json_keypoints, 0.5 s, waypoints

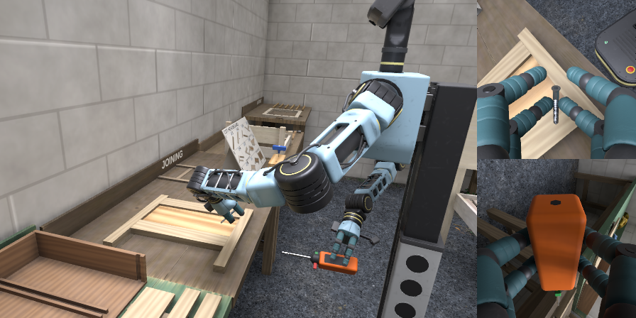R 97 165 808, 11 82 -56, -10 57 82, 34, tips 18 -25 130, 19 25 131, -19 26 131, -19 -25 131. L 428 213 916, -8 -73 -68, -82 44 -38, 19, tips 19 18 131, 19 -18 131, -19 -11 130, -19 10 129. Base. Camera 52 1021 1376, 39 -87 -31, -90 -43 4
{"right": {"points": [84.2, 66.3, 875.6, 99.7, 149.5, 786.2, 94.4, 180.4, 830.5], "thumb": [18.2, -25.2, 130.3], "index": [18.6, 25.3, 131.0], "middle": [-18.6, 25.8, 130.8], "ring": [-18.6, -24.7, 130.7]}, "left": {"points": [437.0, 300.3, 997.6, 411.6, 221.7, 908.4, 443.6, 204.4, 923.1], "thumb": [18.7, 17.8, 130.9], "index": [18.6, -17.7, 130.9], "middle": [-18.6, -10.8, 129.6], "ring": [-18.6, 9.7, 129.3]}, "base": [0.0, 0.0, 0.000]}

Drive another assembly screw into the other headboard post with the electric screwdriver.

{"right": {"points": [84.4, 67.5, 875.5, 99.3, 154.9, 792.2, 95.3, 177.7, 825.1], "thumb": [18.2, 13.4, 111.0], "index": [18.6, -29.2, 83.2], "middle": [-18.6, -28.8, 83.0], "ring": [-18.6, 28.8, 87.1]}, "left": {"points": [436.9, 302.6, 997.0, 411.4, 223.9, 907.8, 443.7, 206.5, 922.7], "thumb": [18.7, 18.0, 130.9], "index": [18.6, -18.5, 130.3], "middle": [-18.6, -10.4, 128.4], "ring": [-18.6, 8.9, 128.3]}}
